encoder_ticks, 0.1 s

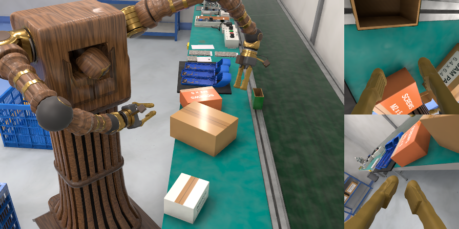R joints 79 1 47 111 -72 33 -157, 206 195 70, -16 97 -16, 49 -6 -87, 13. L joints 129 40 -48 82 44 -65 -28, 319 585 96, 16 -42 -89, 84 -41 34, 52. Torso joints 347. Camera 1164 -498 772, -65 55 -52, 64 77 1
2952,2061,2588,3308,1224,2421,257,13,3511,2506,1506,2983,2545,1305,1728,52,347

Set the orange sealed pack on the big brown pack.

2948,2053,2592,3301,1228,2417,265,16,3515,2509,1505,3006,2550,1323,1716,56,347
